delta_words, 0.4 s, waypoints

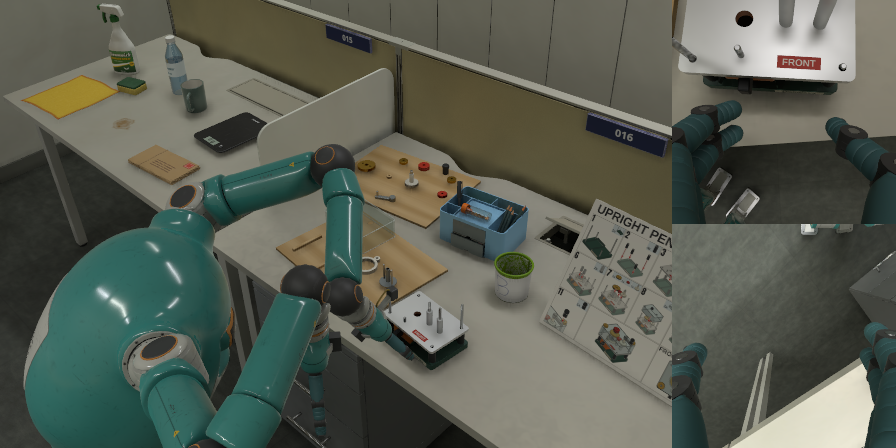R -97 970 843, 0 100 0, -6 0 100, 126, tips 0 -75 146, 12 74 147, -12 74 147. L 43 1127 1105, 41 86 31, 60 0 -80, 70, tips 0 44 146, 12 -43 147, -12 -43 147. Base. Camera 1196, -4 59 81, 100 7 0

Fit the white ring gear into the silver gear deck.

R right 0 L left 59 up 51 away 37 tipnear 3 ccw 6 tipleft 3 open 1t500500500i500500500m500499500 B500500500
